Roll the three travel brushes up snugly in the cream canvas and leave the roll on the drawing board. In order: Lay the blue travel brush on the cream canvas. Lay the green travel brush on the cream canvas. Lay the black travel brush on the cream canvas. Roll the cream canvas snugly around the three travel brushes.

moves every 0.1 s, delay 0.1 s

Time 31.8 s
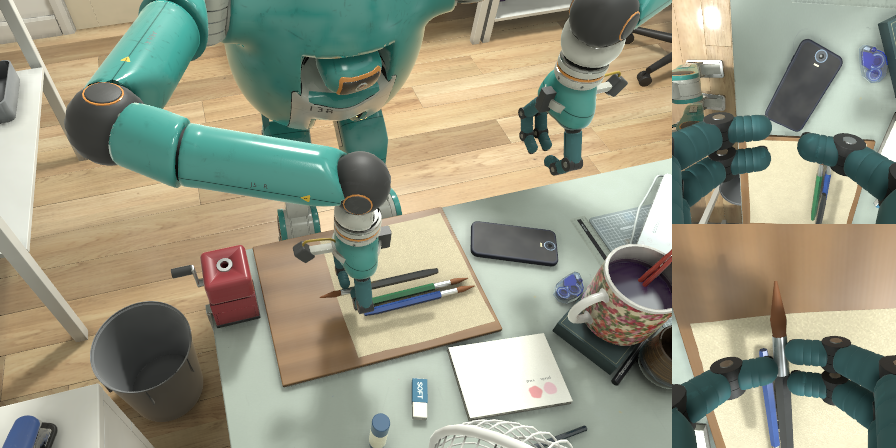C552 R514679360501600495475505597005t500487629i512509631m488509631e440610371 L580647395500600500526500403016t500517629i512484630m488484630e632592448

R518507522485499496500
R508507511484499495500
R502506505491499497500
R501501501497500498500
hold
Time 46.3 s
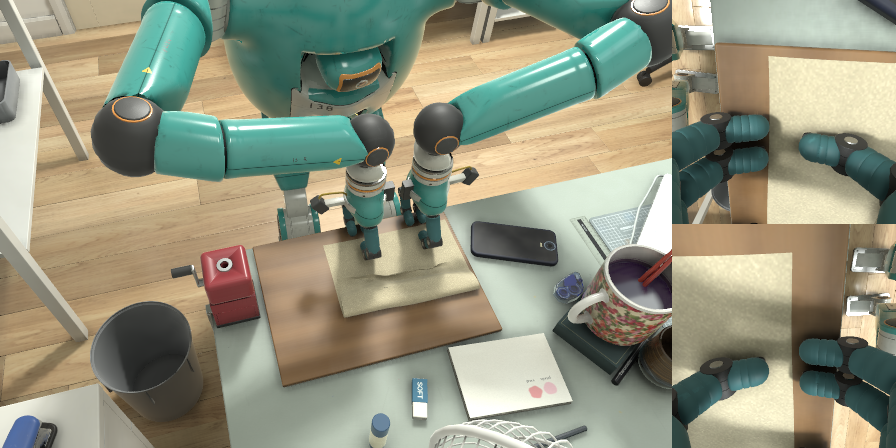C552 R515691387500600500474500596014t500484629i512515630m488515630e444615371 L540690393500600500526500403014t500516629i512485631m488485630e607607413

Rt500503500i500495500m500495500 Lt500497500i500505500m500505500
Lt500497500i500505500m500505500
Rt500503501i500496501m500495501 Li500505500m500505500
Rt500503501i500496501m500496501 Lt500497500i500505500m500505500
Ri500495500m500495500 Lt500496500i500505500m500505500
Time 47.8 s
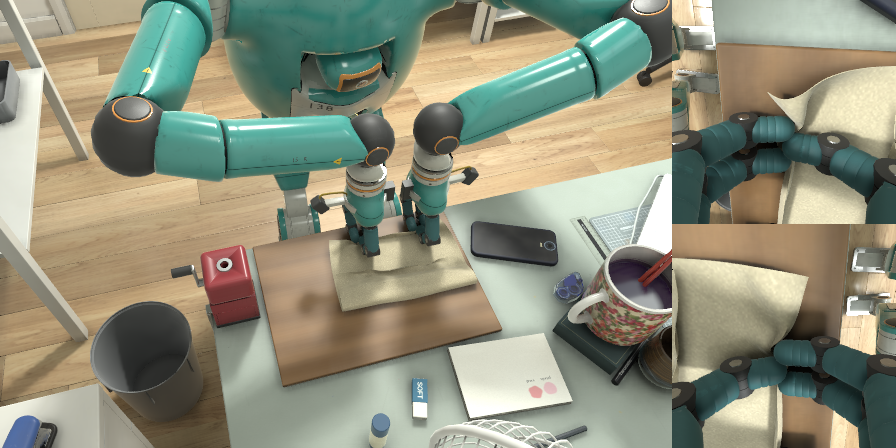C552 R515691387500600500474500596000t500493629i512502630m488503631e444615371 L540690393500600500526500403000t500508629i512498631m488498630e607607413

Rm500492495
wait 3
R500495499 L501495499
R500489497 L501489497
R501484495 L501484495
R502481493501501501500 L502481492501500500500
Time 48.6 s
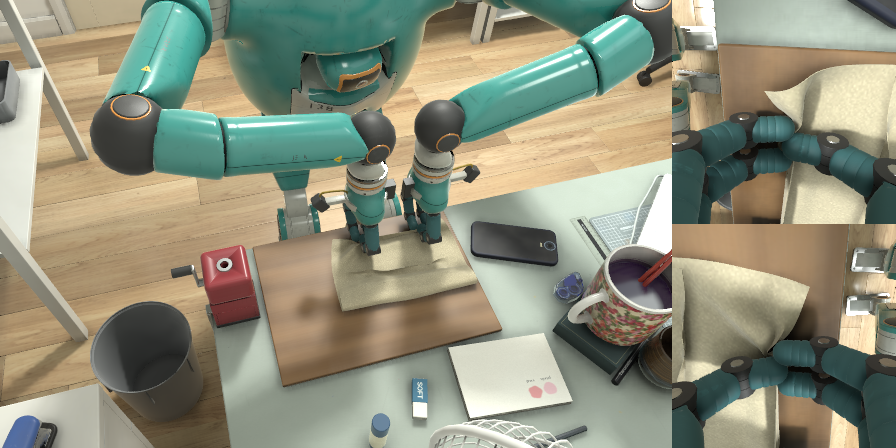C552 R515688386500600500474500596000t500494629i512502630m488503630e443613371 L540687392500600500526500403000t500508629i512498631m488498630e607605413

R503479488503500501500 L504479488502500501500
R504479484503500501500 L505479484503500501500
R504482486502500501500 L504483485503500500500
R503486490502500501500 L503487489502500500500
R501493494 L502493494
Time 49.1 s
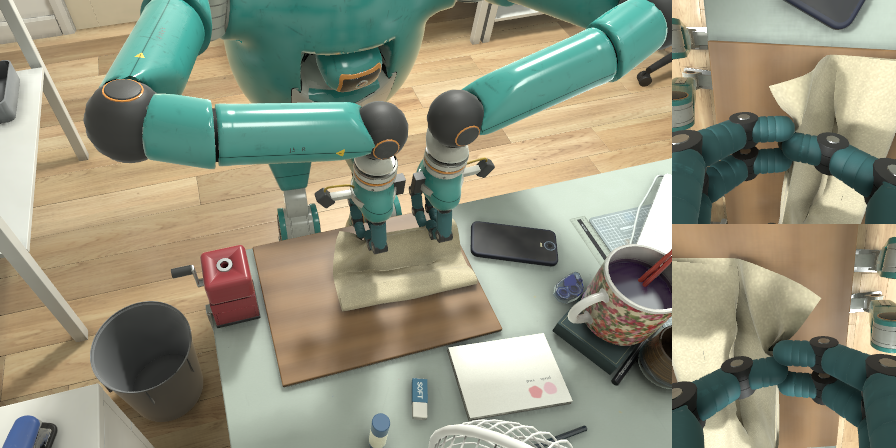C552 R517677380499600504474495596000t500494629i512502630m488503630e444609371 L542676385499600505526505403000t500508629i512498631m488498630e607602414

hold
R500500500 L500500500
R500500500
hold
hold
R502496492501500500500 L502496492501500501500
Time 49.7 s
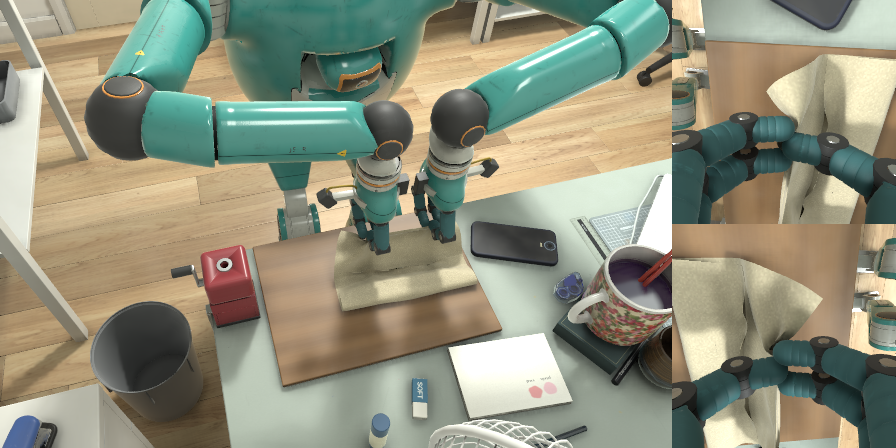C552 R517676379498600505474495596000t500494629i512502630m488503630e444609371 L542675385499600505526505404000t500508629i512498631m488498630e607601414

R505492482502500500500 L505492482502500501500
R508490473503500500500 L508490474503500501500
R509490467503500501500 L509491468504500501500
R509496465504500502500 L510497465505500501500
R510504465505500501500 L510504466505500501500
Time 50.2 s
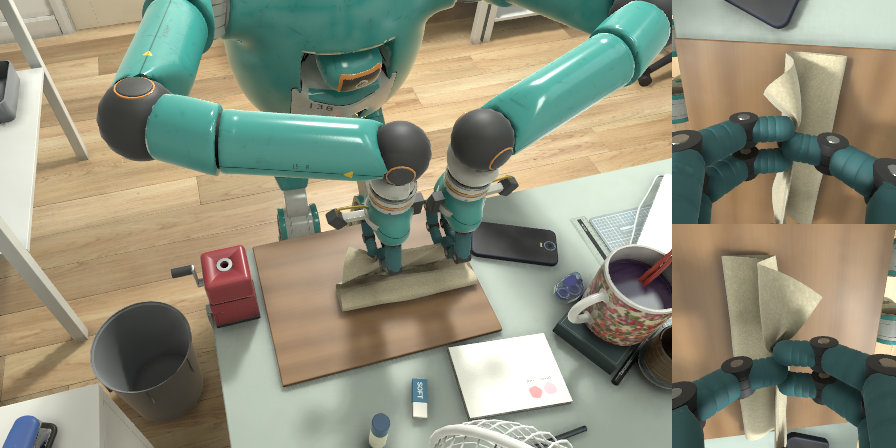C552 R521672364497599512474488596000t500494629i512502630m488503630e450610371 L546671370497599512526512404000t500508629i512498631m488498630e603603411

R509510468504500501500 L509511469504500501500
R507514473503500501500 L507515473503500500500
R506518479 L506517479
R504519484 L505518484500500500500
R503518488 L503518489
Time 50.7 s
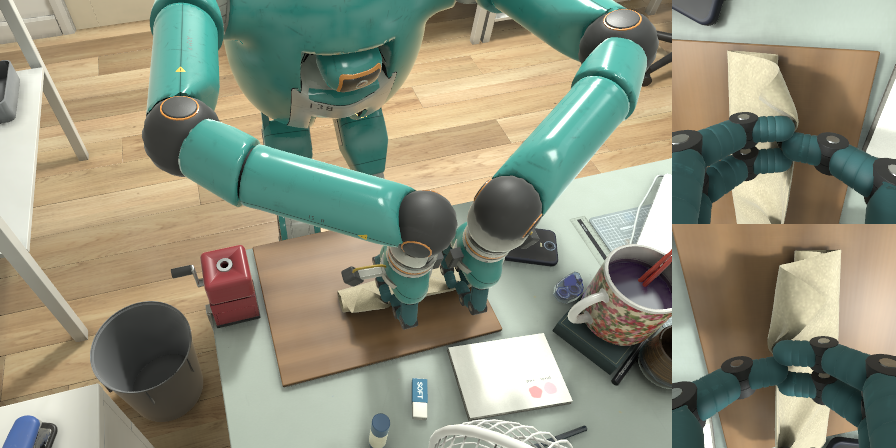C552 R525680350495598517474482595000t500494629i512502630m488503630e459617371 L550679356495598517525518405000t500508629i512498631m488498630e595611406

R502517492 L502518493
R501515495 L501515495
R501513497 L501513497
R501507499 L501507499
R500502500
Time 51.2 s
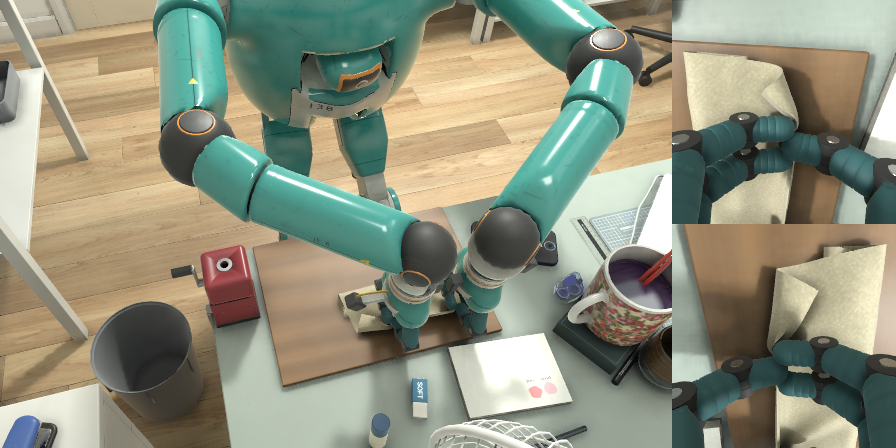C552 R526687348495598517474482595000t500494629i512502630m488503630e462621371 L550686354495598517525518405000t500508629i512498631m488498630e593616405

L500500500
hold
Rt500508494 Li500507495m500507495
Rt500501497i500502498m500501498 Lt500498497i500499498m500498498
Rt500486500i500516500m500516500 L500499500t500513500i500485500m500485500
R500499500t500476502i500528501m500525501 Lt500523501i500473500m500474500
Rt500476503m500521501 Lt500524503
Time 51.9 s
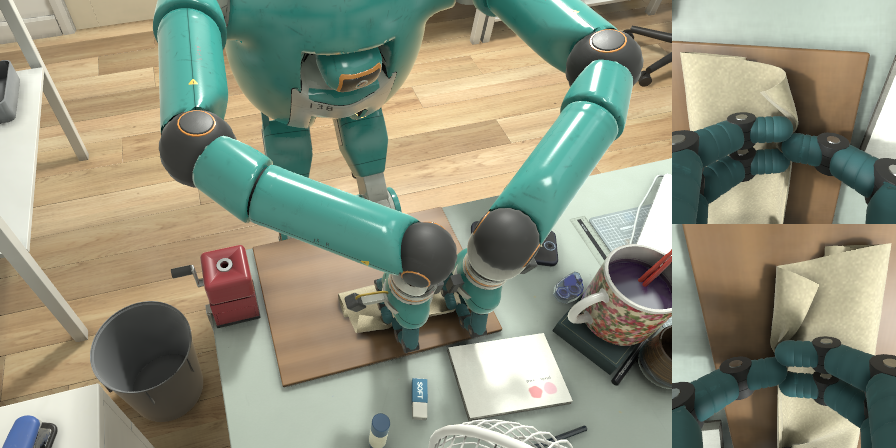C552 R525687348495598517474483595006t500487628i512510630m488510630e462621371 L550686354495598517525518405005t500513629i512491630m488491630e593615405

Ri500516500m500516500 Li500483500m500483500
hold
Rt500498500 Lt500502500
hold
Rt500500499 Lt500499499
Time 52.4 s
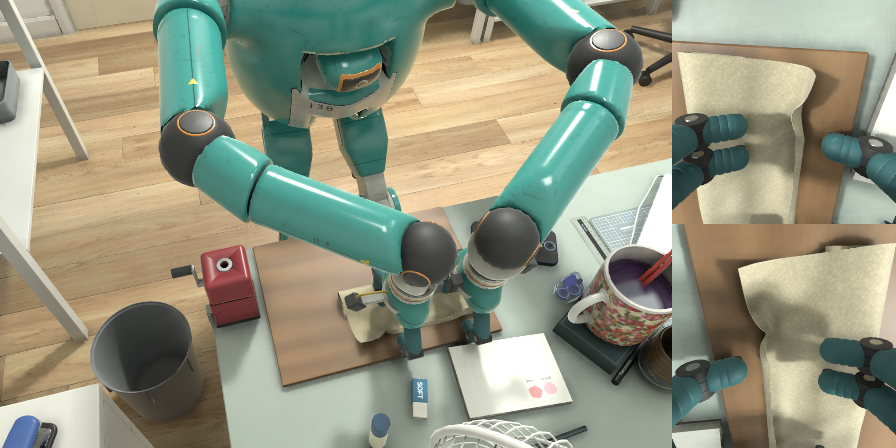C552 R526687348496598517474483595046t500467631i512530630m488531631e462621371 L550686354495598517525518405047t500533631i512469630m488469630e593615405

hold
R500499500 L500499500
R500498500 L500498500
R501494499499500500500 L501492499498500499500
R502490499497500499500 L504485500496500499500
R506489505496500499500 L512479510496500499500
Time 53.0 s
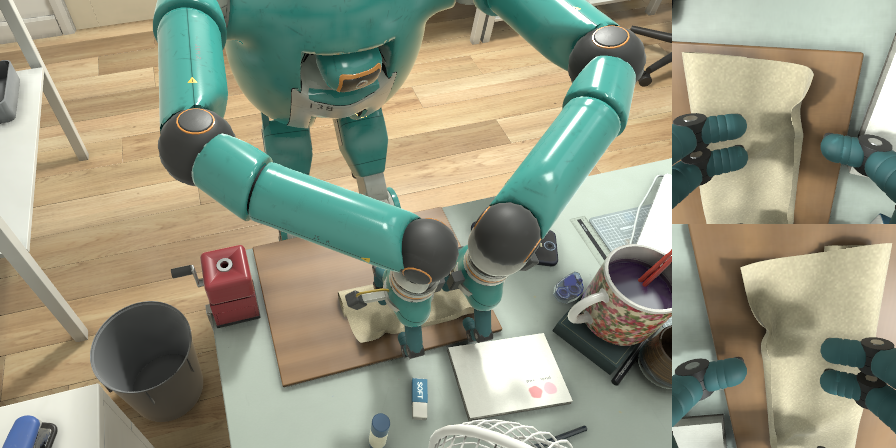C552 R526684347496599515474485595046t500467630i512531630m488531631e461619371 L551682354496599514526514404046t500532630i512469630m488469630e595613406

R510490513495500499500 L519476522496500499500
R513492518495500499500 L524475528495500499500
R513495519495500498500 L526474531495500499500
R509499521495500498500 L526474531495500499500
R504502522496500499500 L525476529496500499500
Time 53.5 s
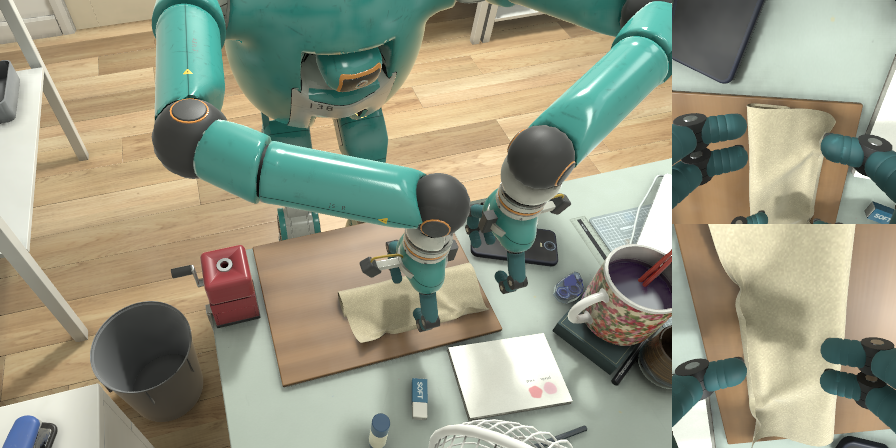C552 R532681356499600505474495596046t500467630i512531630m488531631e460616371 L564668368499600503526504403046t500532630i512469630m488469630e615602420

R499504519496500499500e494497499 L519481523497500499500
R497505515497500499500e494497499 L513487515498500499500
R498503507 L506494507
R499501502 L502498502
R500500500
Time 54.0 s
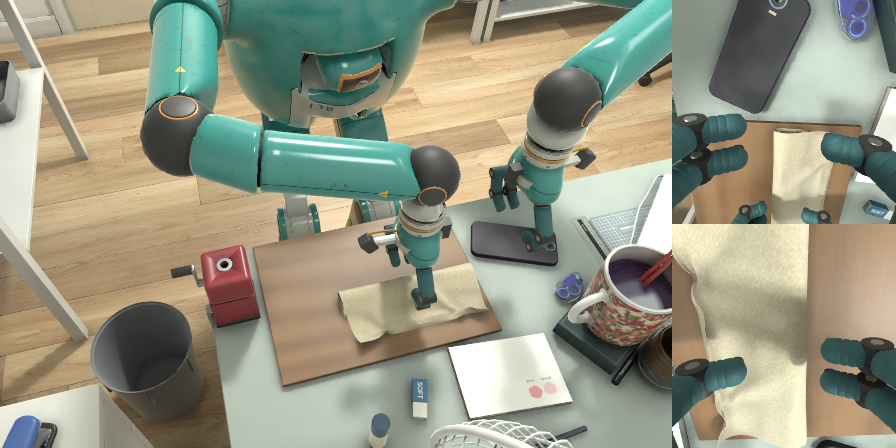C552 R532682363500600500474500597046t500467630i512531630m488531631e458616371 L570662376500600500526500403046t500532630i512469630m488469630e622598429

hold
R500501500
R500506500
R500511500
R500513499
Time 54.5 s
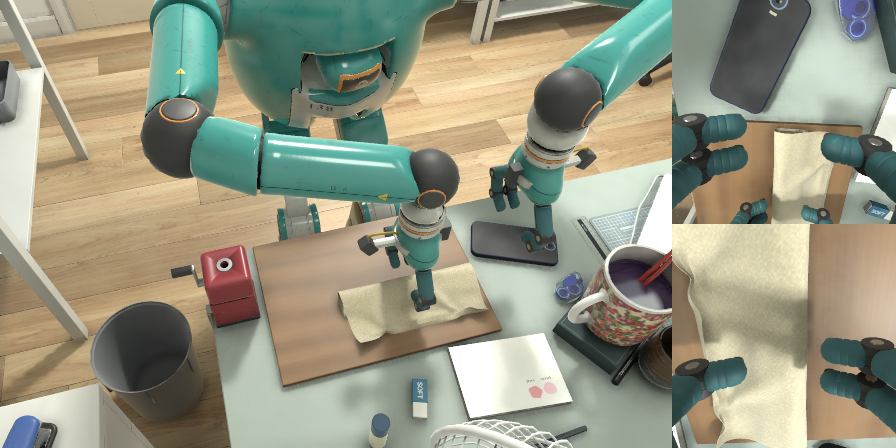C552 R532685363500600500474500597046t500467630i512531630m488531631e458617371 L570662376500600500526500403046t500532630i512469630m488469630e622598429

R500512499
R500510500
R500508500
R500507500
R500506500
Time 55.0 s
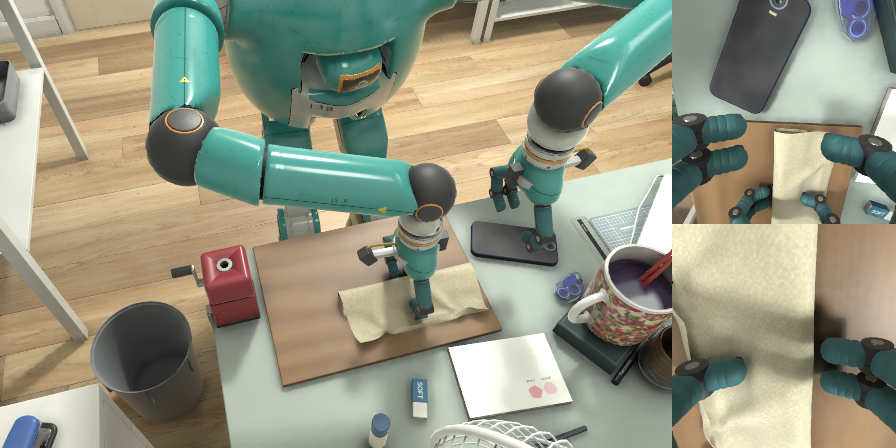C552 R532690362500600500474500597046t500467630i512531630m488531631e458620371 L570662376500600500526500403046t500532630i512469630m488469630e622598429

hold
R500501500
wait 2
Rt500510500i500492500m500492500
Rt500514500i500488500m500488500
Ri500488500m500488500
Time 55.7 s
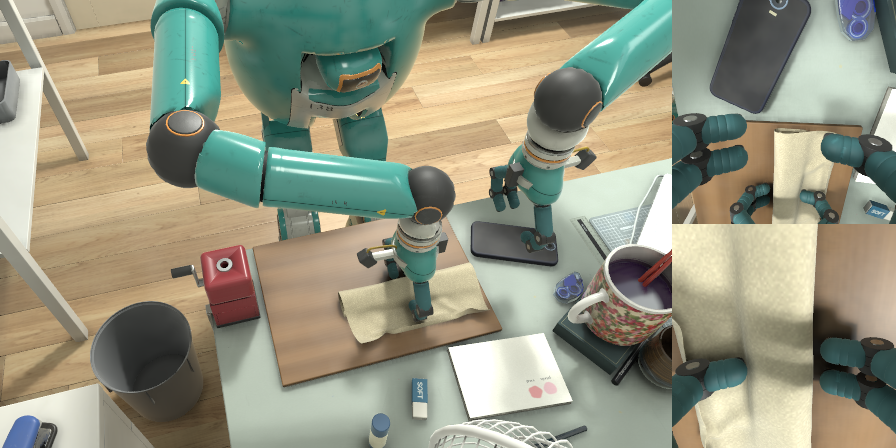C552 R532691362500600500474500597038t500472629i512527630m488527630e458621371 L570662376500600500526500403046t500532630i512469630m488469630e622598429

Rt500508500i500490500m500490500
Rt500496499i500499499m500499499
Rt500499498i500497498m500497498
Rt500502498i500496498m500496498
hold
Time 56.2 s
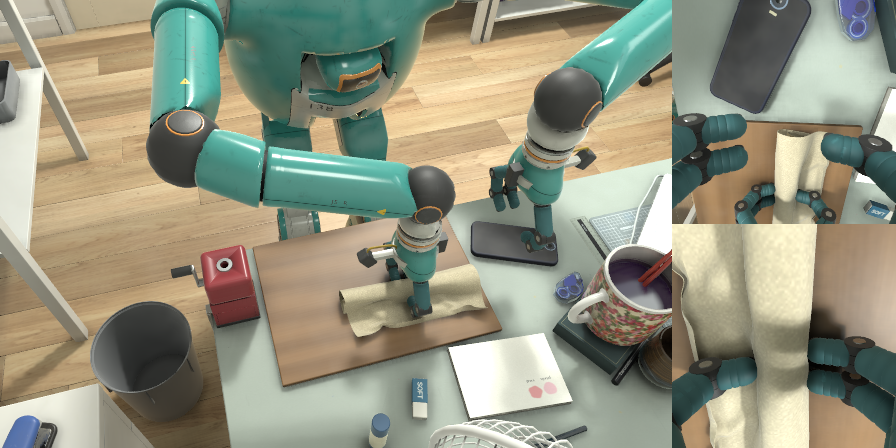C552 R532691362500600500474500597030t500475629i512521630m488521631e458621371 L570662376500600500526500403046t500532630i512469630m488469630e622598429

hold
Rt500504499m500496499
hold
Ri500496499
R500497500
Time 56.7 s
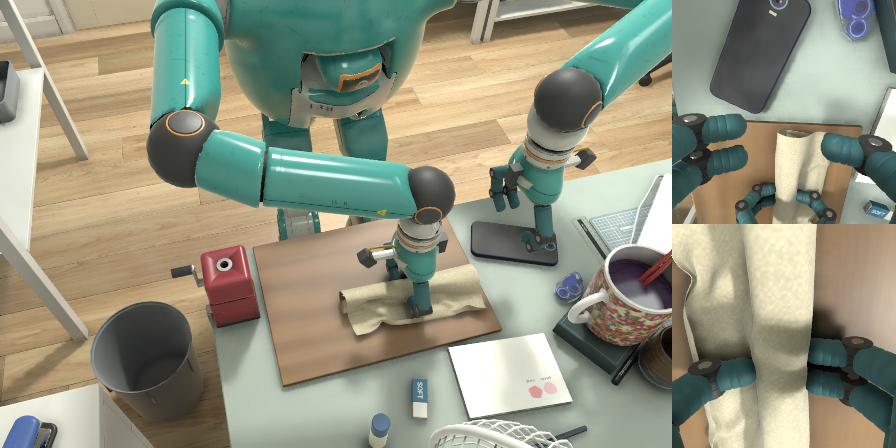C552 R532691362500600500474500597029t500475629i512520631m488520631e458621371 L570662376500600500526500403046t500532630i512469630m488469630e622598429

R500492500
R498486500502500500500
R495482502506500501500
R491479504510500503500m500496499
R488478506514500504500e499491500
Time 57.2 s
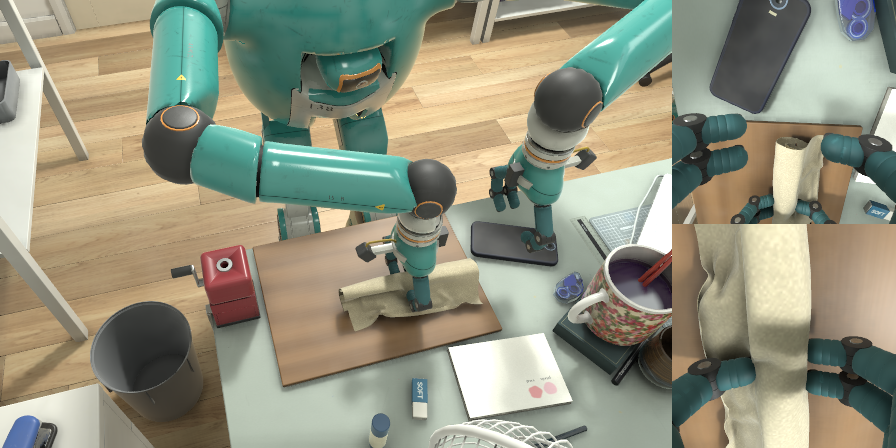C552 R530684363499600506474493596028t500475630i512520631m488520631e457618371 L570662376500600500526500403046t500532630i512469630m488469630e622598429

R487481512520500506500
R489486518525500507500
R493492520524500507500
R495495518520500506500
R497498512513500504500
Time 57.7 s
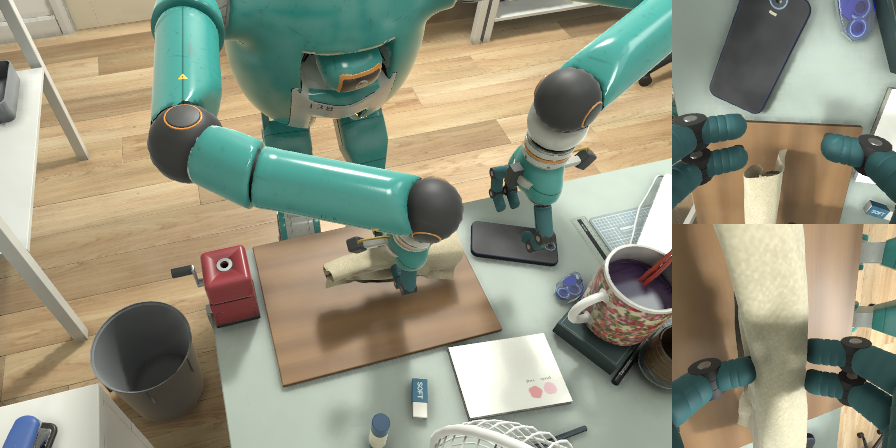C552 R524676372488589544477454586028t500475630i512520631m488520631e461621371 L570663376500600500526500403046t500532630i512469630m488469630e622598429

hold
Rt500505498i500496499
R499500500500500500500
hold
hold
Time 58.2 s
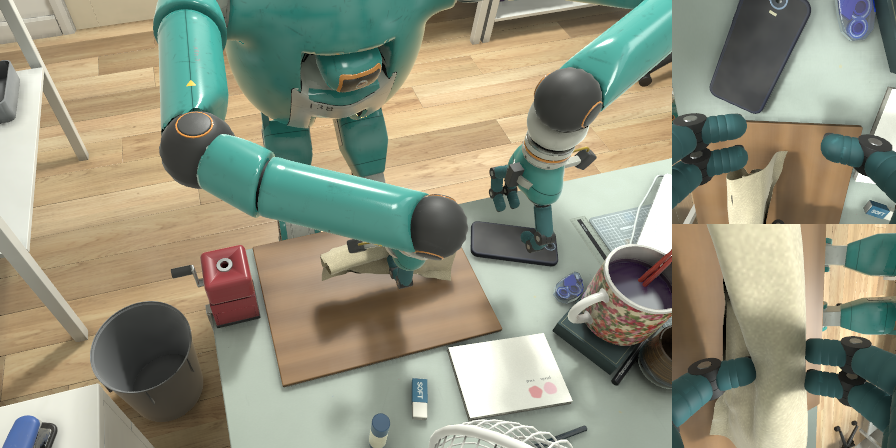C552 R523675375486585551478447582028t500475630i512519631m488520631e461622371 L570662376500600500526500403046t500532630i512469630m488469630e622598429

hold
hold
hold
R501507496
R502514493
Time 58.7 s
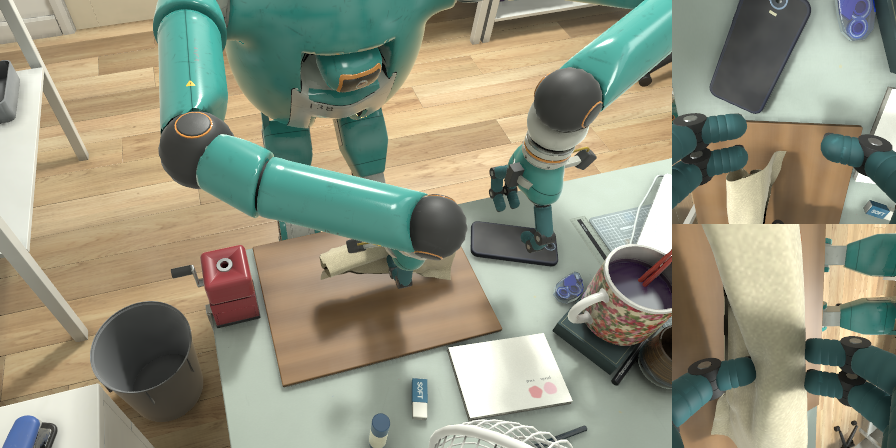C552 R523676374486585551478447582028t500475630i512519631m488520631e462622371 L570662376500600500526500403046t500532630i512469630m488469630e622598429

R503518491499500500500
R504517489498500499500
R504514486494500498500e506500500
R504511483490500498500e502495500
R505507482487500497500e498494499
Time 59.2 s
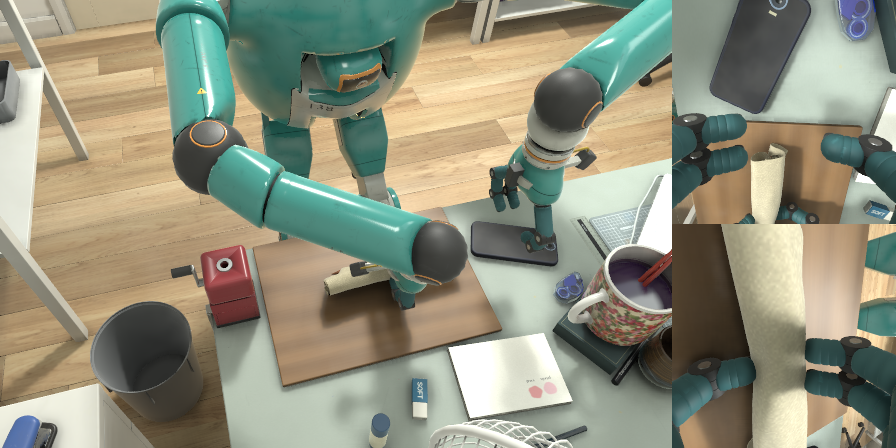C552 R525685368488588546477452585028t500475630i512519631m488520631e465624372 L570662376500600500526500403046t500532630i512469630m488469630e622598429

R505506483486500496500e492494499
R504505484484500495500e488492498
R504504485482500495500
R504504488482500495500
R503504489482500494500
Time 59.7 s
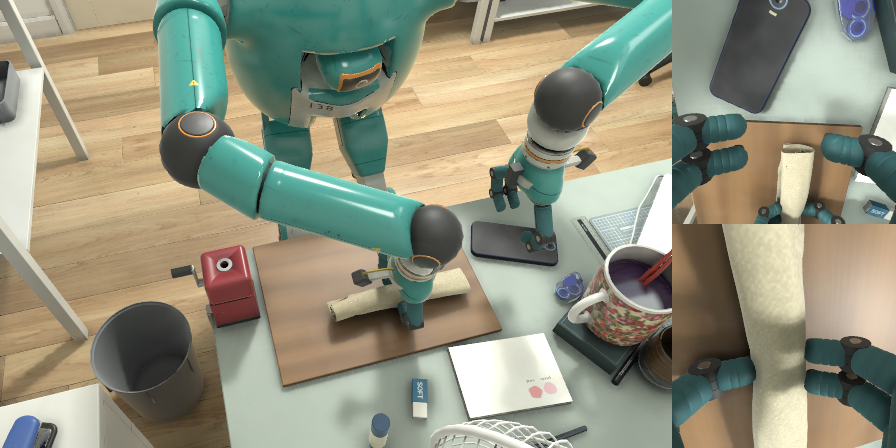C552 R528688358495598518475482595028t500475630i512519631m488520631e460620371 L570662376500600500526500403046t500532630i512469630m488469630e622598429

R502504491483500495500
R501503494486500496500
R501502497492500498500
R501501499497500499500
hold
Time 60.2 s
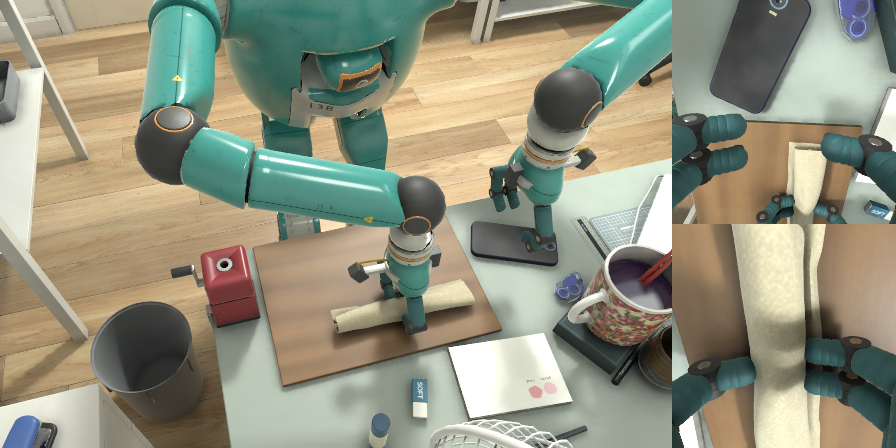C552 R529690354502600493474507596028t500475630i512519631m488520631e455619371 L570662376500600500526500403046t500532630i512469630m488469630e622598429

hold
hold
hold
R499500501
R499500503t500503499i500499499m500499499
R499500504t500499499i500505499m500505499
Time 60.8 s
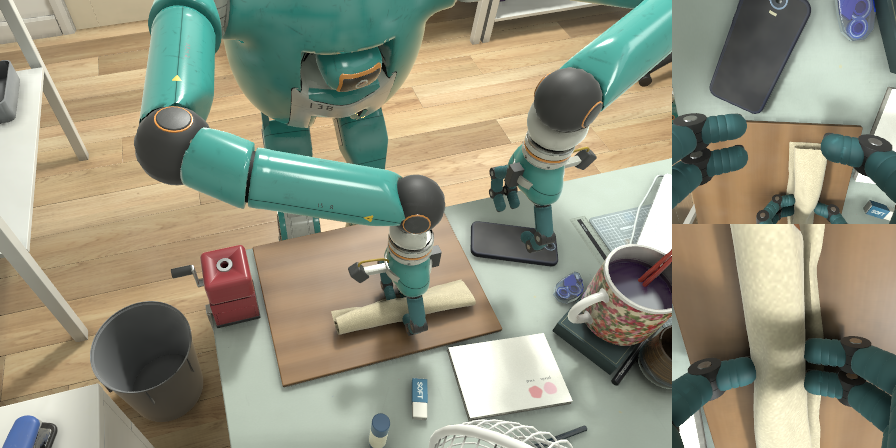C552 R529690354502600493474507596028t500475630i512519631m488520631e455619371 L570662376500600500526500403046t500532630i512469630m488469630e622598429

R499500504t500494501i500510500m500510500
R499500503t500493501i500510500m500510500
R499500503t500495501
R499500503t500498500m500503500
Rt500500499
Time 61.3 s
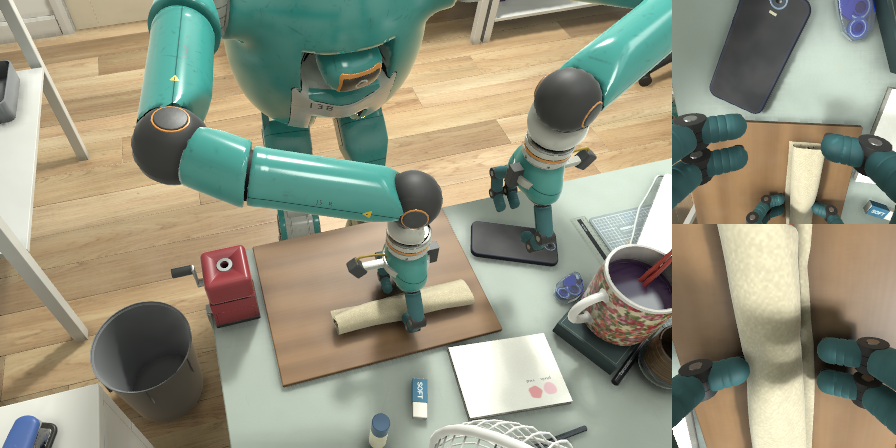C552 R528690356502600493474507596045t500468631i512530631m488530631e454619371 L570662376500600500526500403046t500532630i512469630m488469630e622598429

R500500502
R500501502
hold
hold
hold
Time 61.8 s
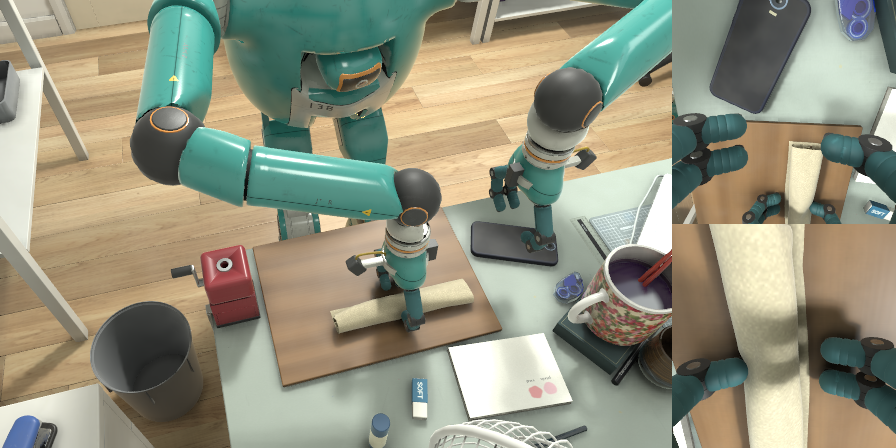C552 R528690357502600493474507596045t500468630i512531631m488530631e454619371 L570662376500600500526500403046t500532630i512469630m488469630e622598429

R500495500501500500500 Le501506500
R500489499502500501500
R500483499503500501500
R501479499503500501500
R500483501504500501500
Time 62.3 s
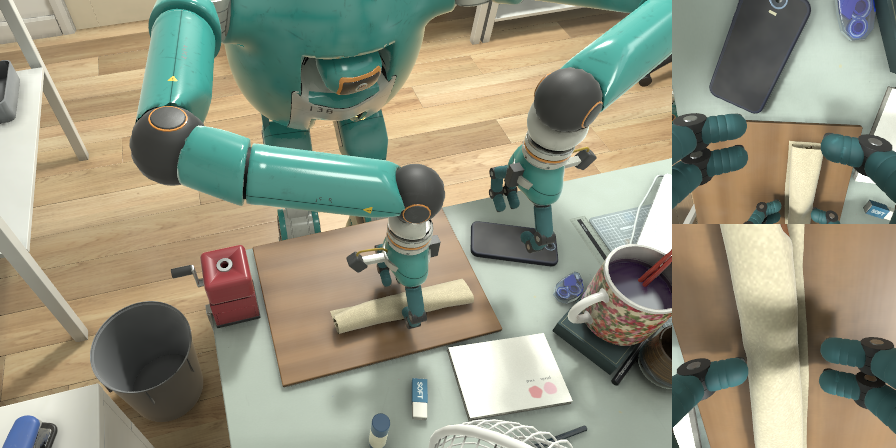C552 R528684357501600496474504597045t500469630i512531631m488530631e454617370 L570662376500600500526500403046t500532630i512469630m488469630e622600429

R500487501503500501500
R499493500
R500498500501500500500
hold
hold
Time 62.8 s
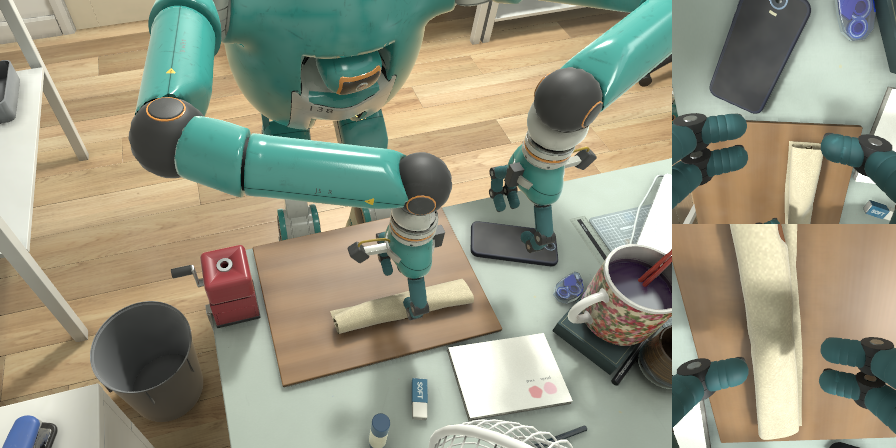C552 R528680357500600500474500597045t500469630i512531631m488530631e455616370 L570662376500600500526500403046t500532630i512469630m488469630e622600429

R500491502t500498501i500503502m500504502 Lt500503503i500495506m500495506
R498481505t500494508i500512514m500512514 Lt500507510i500491515m500490515
R491471509t500481515i500515514m500515514 Lt500519515i500484514m500484514
R482467513t500474513i500524511m500524511e480478502 Lt500525511i500477509m500477509
R470468518t500474507i500521504m500521504 Lt500527506i500472504m500472504
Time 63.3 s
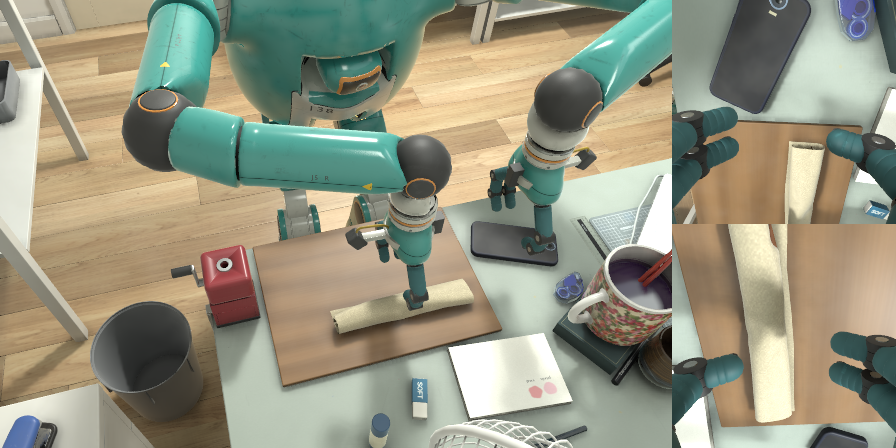C552 R525670360500600500474500597072t500456641i512544644m488544644e450609371 L570663376500600500526500403073t500545643i512455645m488455644e622599429

R460471523t500474502i500521502m500522502 Lt500521502i500478502m500478502
R454475524t500483500i500513501m500513501 Lt500513501
R454474524i500509500m500509500 Lt500508499i500493499m500493499
R457476523i500506500m500506500 Lt500505499
R463480520t500499500
